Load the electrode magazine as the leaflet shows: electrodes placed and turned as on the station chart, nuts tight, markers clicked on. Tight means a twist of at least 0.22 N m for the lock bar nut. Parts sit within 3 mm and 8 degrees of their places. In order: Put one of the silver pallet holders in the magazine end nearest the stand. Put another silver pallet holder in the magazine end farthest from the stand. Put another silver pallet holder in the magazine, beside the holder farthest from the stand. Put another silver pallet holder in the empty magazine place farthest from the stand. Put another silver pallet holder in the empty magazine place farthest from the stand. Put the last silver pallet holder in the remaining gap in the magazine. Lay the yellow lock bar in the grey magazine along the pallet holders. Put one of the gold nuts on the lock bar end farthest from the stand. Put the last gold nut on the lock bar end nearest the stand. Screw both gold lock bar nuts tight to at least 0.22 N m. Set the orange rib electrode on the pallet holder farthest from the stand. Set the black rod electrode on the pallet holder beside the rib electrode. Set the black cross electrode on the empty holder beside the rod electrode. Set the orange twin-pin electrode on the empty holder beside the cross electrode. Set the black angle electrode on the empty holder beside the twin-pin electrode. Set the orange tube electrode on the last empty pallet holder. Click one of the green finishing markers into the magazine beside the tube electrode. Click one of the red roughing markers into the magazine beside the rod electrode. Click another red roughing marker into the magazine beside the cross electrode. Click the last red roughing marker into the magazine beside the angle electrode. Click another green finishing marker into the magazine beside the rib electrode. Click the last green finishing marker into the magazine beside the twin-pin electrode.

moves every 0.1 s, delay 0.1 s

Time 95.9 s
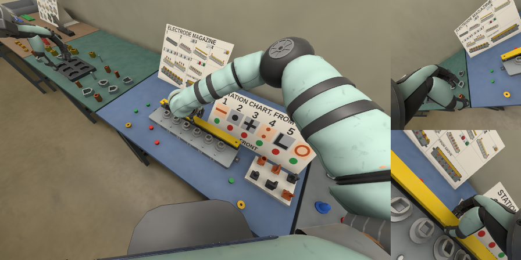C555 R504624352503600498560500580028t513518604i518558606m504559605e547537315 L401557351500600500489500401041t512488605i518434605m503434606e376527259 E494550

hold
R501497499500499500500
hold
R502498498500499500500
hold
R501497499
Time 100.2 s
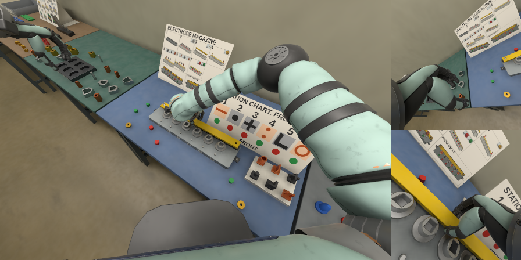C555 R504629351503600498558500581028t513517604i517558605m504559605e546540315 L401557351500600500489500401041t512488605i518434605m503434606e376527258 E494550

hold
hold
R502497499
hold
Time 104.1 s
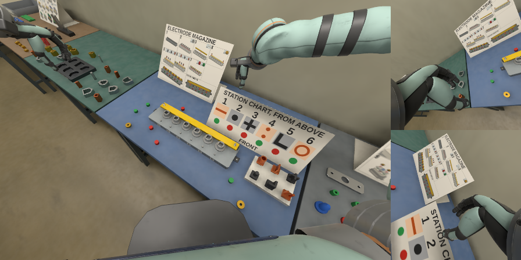C555 R548576363500600500498500600043t512511605i518567605m504567605e607515291 L401557351500600500489500401041t512488605i518434605m503434606e375527259 E494550

R539462509499484500500
R536465508499485500500
R528473506500488500500
R519481504501492499500
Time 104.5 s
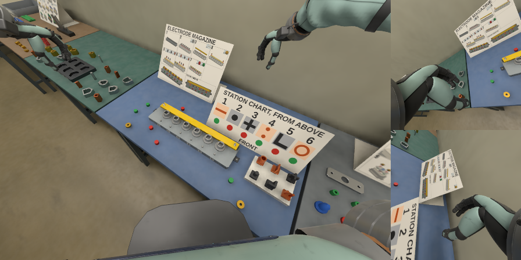C555 R564561367499600500475500597043t512511605i518567605m504567605e614516283 L401557351500600500489500401041t512488605i518434605m503434606e375527259 E494550

R510489501501496499500
hold
hold
hold
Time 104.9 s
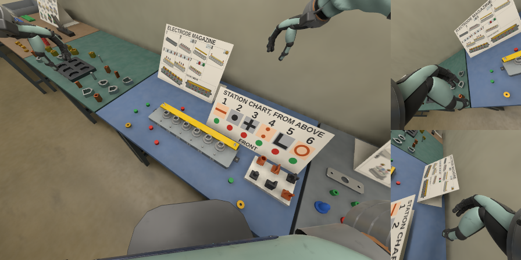C555 R568557367500600500470500595043t512511605i518567605m504567605e615516282 L401557351500600500489500401041t512488605i518434605m503434606e375527259 E494550

hold
hold
R500499499
R499499499
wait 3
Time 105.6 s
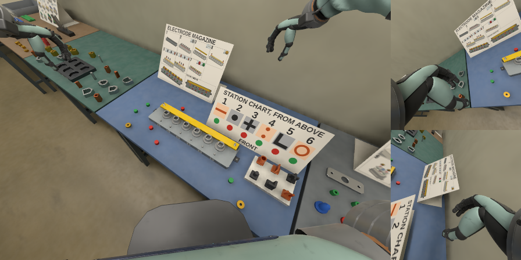C555 R568557368500600500470500595043t512511605i518567605m504567605e615516283 L401557351500600500489500401041t512488605i518434605m503434606e375527259 E494550

B499502498
B496508490
B492517479
B488527469
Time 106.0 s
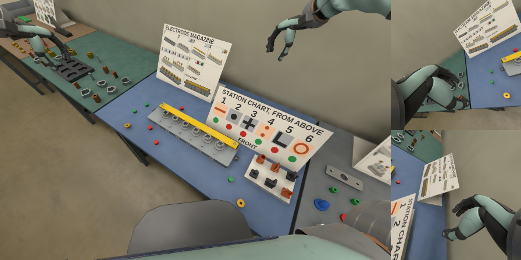C556 R568558367500600500470500595043t512511605i518567605m504567605e613516281 L401557351499600500489500401041t512488605i518434605m503434606e374527257 E494550

B485535460
B482543451
B479549443
B477554437
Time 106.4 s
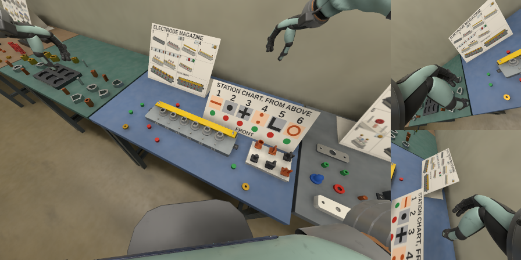C555 R567557367500600500470500595043t512511605i518567605m504567605e615516287 L400557351500600500489500401041t512488605i518434605m503434606e376527257 E494550

B476558433
B475561430
R498498499 B474562429
B475562429
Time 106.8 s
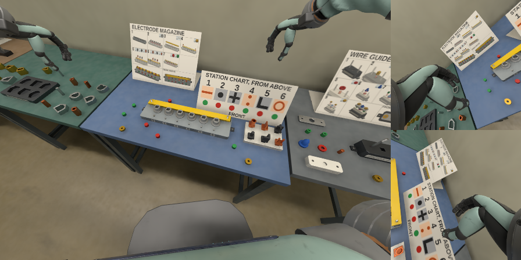C555 R568557368500600500470500595043t512511605i518567605m504567605e614516283 L401557351500600500489500401041t512488605i518434605m503434606e375527259 E494550

B476560431
B477556436
B479551441
B481544448
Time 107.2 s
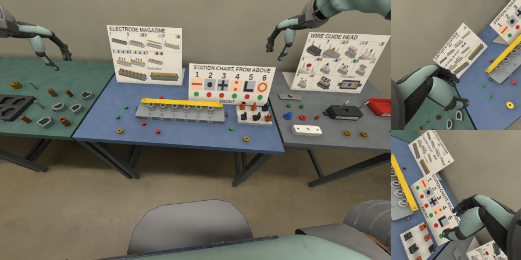C555 R568557368500600501470500595043t512511605i518567605m504567605e615516284 L401557352500600500489500401041t512488605i518434605m503434606e376527260 E494550

B484537457
B487529466
B491520476
B495511487
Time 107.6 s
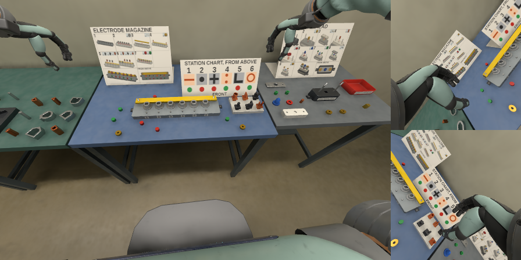C555 R568557368500600500470500595043t512511605i518567605m504567605e616516285 L401557352500600500489500401041t512488605i518434605m503434606e377527260 E494550

hold
hold
hold
hold
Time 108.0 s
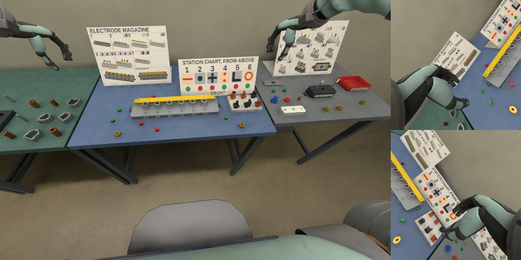C555 R568558368500600500470500595043t512511605i518567605m504567605e614516282 L401557351500600500489500401041t512488605i518434605m503434606e375527259 E494550

hold
hold
hold
hold
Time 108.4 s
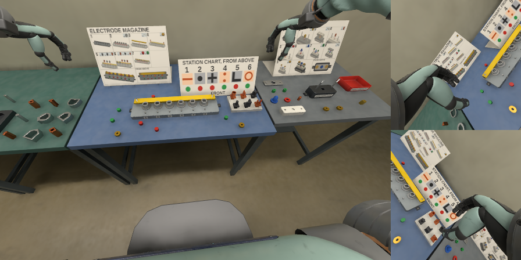C555 R568557368500600500470500595043t512511605i518567605m504567605e615516283 L401557351500600500489500401041t512488605i518434605m503434606e376527259 E494550

hold
hold
R500500498 L500500498
R500504499e501510504 L500504499e500508503
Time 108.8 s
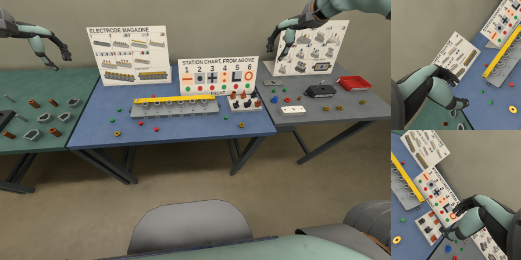C555 R568558367500600500470500595043t512511605i518567605m504567605e615516282 L401558351500600500489500401041t512488605i518434605m503434606e375527259 E494550

R500509499e502520506 L500510500e499517505
R500516500e502526506 L500515500e498523506
R500520501499500500500e503530506 L500520500499500500500e498527505
R500524500e504532507 L501523500e498529504
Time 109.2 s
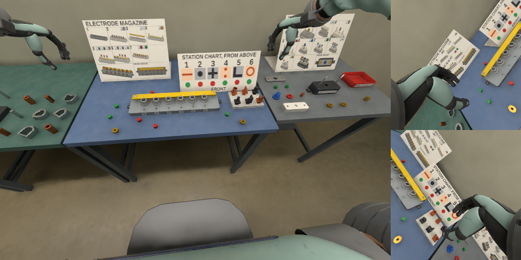C557 R568558365500600500470500595043t512511605i518567605m504567605e616517281 L401557349500600500489500401041t512488605i518434605m503434606e375527257 E494550

R500524499e504529505 L500523500e497526504
R500520498e503526505 L500520498e497523503
R501516498e502524505 L500517498e498521503
R500517499e502525505 L500517499e498522505
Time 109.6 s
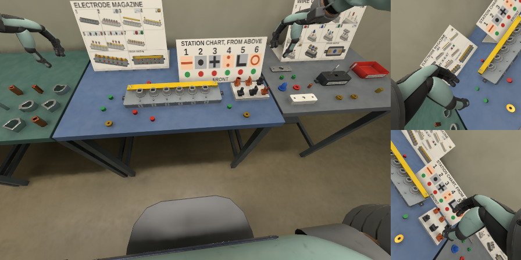C559 R569558360500600499470501595043t512511605i518567605m504567605e619520278 L402558344500600499489499401041t512488605i518434605m503434606e374529253 E494550

R500520500e502527506 L500520499e498524505
R501521500e502527506 L500521500e497524504
R500519499e502526506 L500519499e498523505
R500516499e501524505 L500516498e498522505
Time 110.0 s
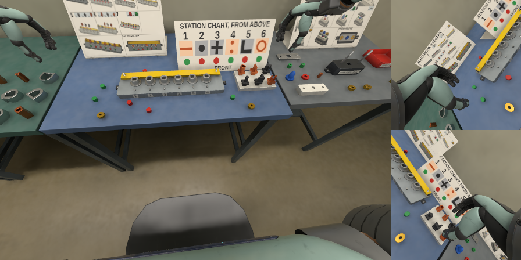C562 R569557355500600499470501595043t512511605i518567605m504567605e621520274 L402557339500600499489499401041t512488605i518434605m503434606e373527249 E494550

R500517498e501525506 L500517498e498523505
R500519498e502528507 L500519499e498526505
R500518499e502526506 L501518500e498523506
R500516499e501522506 L501515499e499519505
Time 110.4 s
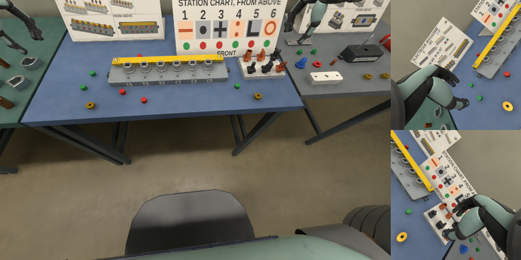C565 R570554348500600499470501595043t512511605i518567605m504567605e623521268 L403554332500600499489499401041t512488605i518434605m503434606e372527243 E494550

R501514499e501522506 L500514498e499520505
R501515498e501523506 L500515498e499520504
R500517499e501524506 L500516499e498522505
R500515499e501524506 L500516499e498522505
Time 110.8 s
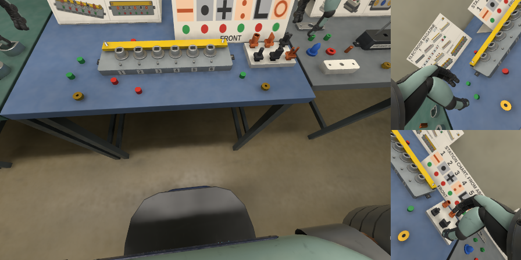C568 R571550342500600500470501595043t512511605i518567605m504567605e625520264 L404550326500600499489499401041t512488605i518434605m503434606e372525238 E494550

R500513498e501523506 L500513498e499520504
R500514497e501524506 L500513497e499521504
R500512497e501525506 L500512497e499522505
R501507498e500525507 L500507498e499522506
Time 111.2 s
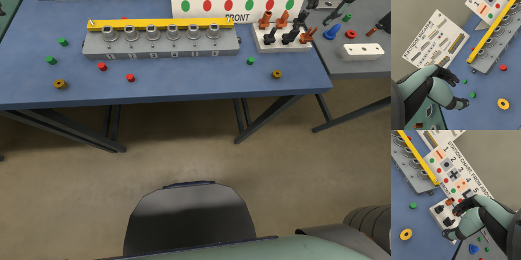C571 R572545335500600500470500595043t512511605i518567605m504567605e626518258 L405545319500600499489499401041t512488605i518434605m503434606e372521232 E494550

R501501498501500500500e500517505 L501501498501500500500e499515505
R500497498 L501497497
hold
hold
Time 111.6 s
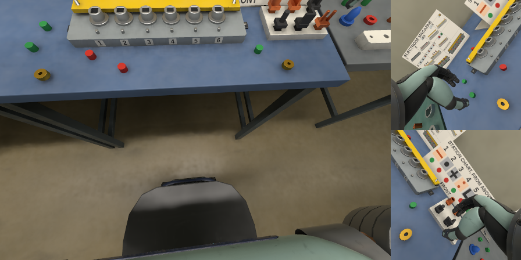C573 R572540331500600501470499596043t512511605i518567605m504567605e627517255 L405539316500600500489500401041t512488605i518434605m503434606e372519229 E494550

hold
hold
E501492
E503468
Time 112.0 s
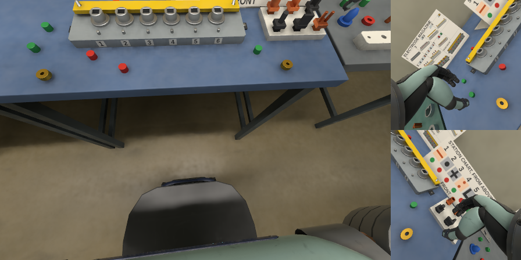C572 R572540331500600500470500596043t512511605i518567605m504567605e627517255 L405540316500600500489500401041t512488605i518434605m503434606e372519229 E494549

E506436
E508408
E509398
E508408
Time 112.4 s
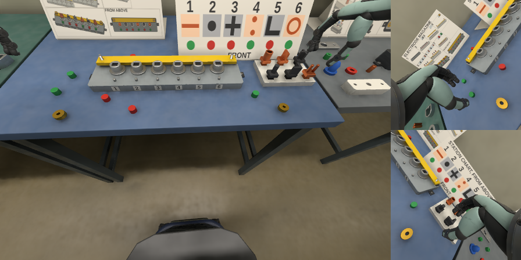C553 R575546324500600501473500596043t512511605i518567605m504567605e628523246 L408546313500600500486500401041t512488605i518434605m503434606e372525227 E496530

E506438
hold
hold
hold
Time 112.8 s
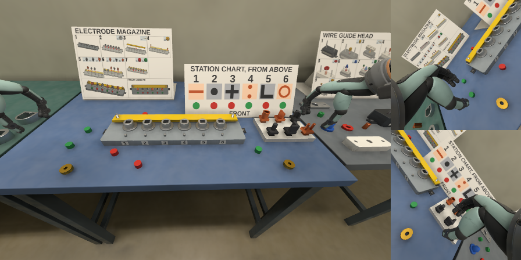C541 R577550320500600500475500597043t512511605i518567605m504567605e628527241 L410550312500600500484500401041t512488605i518434605m503434606e372529227 E497518

hold
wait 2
L503507494500504500500
L507516489500509500500
L511526483500513500500
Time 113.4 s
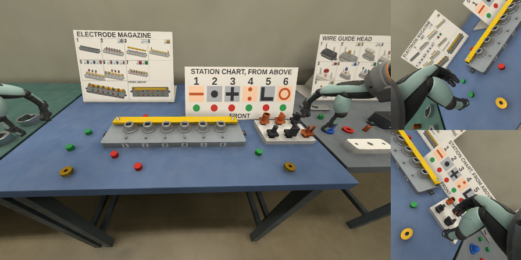C541 R577550319500600500475500597043t512511605i518567605m504567605e628527241 L411553311500600500480500402041t512488605i518434605m503434606e372528224 E497518

L514534480500516499500
L513536481500516499500
L511533484500513500500
L507527489500508500500
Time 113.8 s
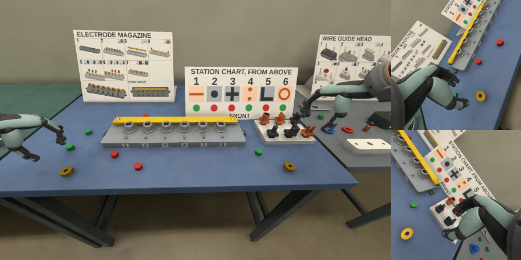C541 R577550320500600500475500597043t512511605i518567605m504567605e628527241 L416568303500600500458500409041t512488605i518434605m503434606e372524217 E497518

R500499499 L503519494499504499500
L501509497499502499500
hold
hold
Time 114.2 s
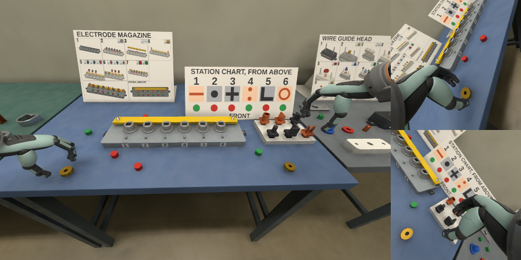C541 R577550320500600500475500597043t512511605i518567605m504567605e628527241 L418575301500600500453500412041t512488605i518434605m503434606e372524216 E497518

hold
L500504499
L500510499t500496500i500503500m500503500
L500511499t500494500i500505500m500505500
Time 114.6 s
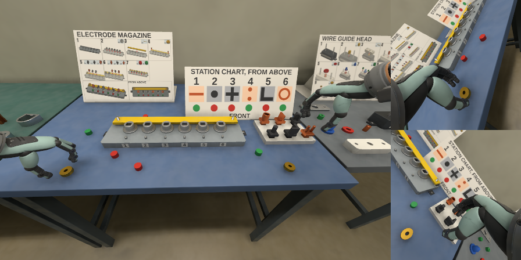C541 R577550320500600500475500597043t512511605i518567605m504567605e628527241 L418577301500600500453500412040t513487605i518435605m503434606e372525217 E497518

L500510499m500506500
L500508499t500495500i500505500m500506500
L500504499t500495500i500504500m500506500
L500501499t500495500i500504500m500506500
